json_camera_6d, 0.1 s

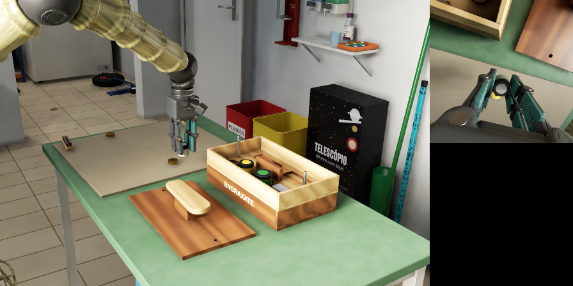R -90 6 1445, 0 93 36, -84 19 -51, 29. Camera 633, 0 -93 -37
{"arm": {"position": [-0.090, 0.006, 1.445], "rotation": [0.543, 0.305, -0.783, -0.840, 0.193, -0.507], "gripper": 0.029}}

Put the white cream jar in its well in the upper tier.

{"arm": {"position": [-0.066, -0.026, 1.418], "rotation": [0.535, 0.306, -0.787, -0.845, 0.189, -0.500], "gripper": 0.021}}
